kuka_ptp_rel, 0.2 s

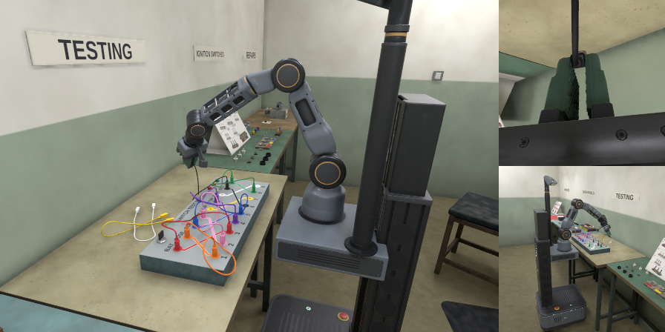R joints -6 19 106 -36 39 -118, 563 -18 155, 37 -34 -86, 53 84 -10, 11. Torso joints 434. Base. Camera 35 958 532, 27 -90 -34, -96 -29 2

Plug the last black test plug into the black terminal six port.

PTP_REL {A1 0.26, A2 -4.05, A3 1.14, A4 11.17, A5 6.23, A6 -12.11}
GRIP(0.0)
